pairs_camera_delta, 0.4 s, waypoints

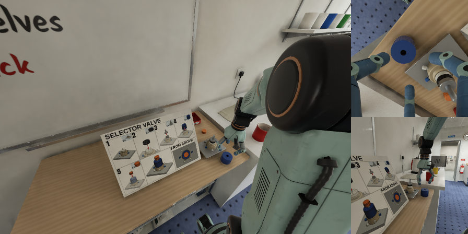R 275 160 612, -1 78 62, -65 -48 59, 68, tips 0 -42 146, 37 21 147, -36 21 146. Base. Camera 609, 0 -78 -63

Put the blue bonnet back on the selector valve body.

position x=+9 y=+34 z=+12 rotation rx=-0.2 ry=+0.2 rz=-0.3 grip=+2 thumb thumb_x=+0 thumb_y=+0 thumb_z=+0 index index_x=+1 index_y=+1 index_z=+0 middle middle_x=-1 middle_y=+1 middle_z=+0
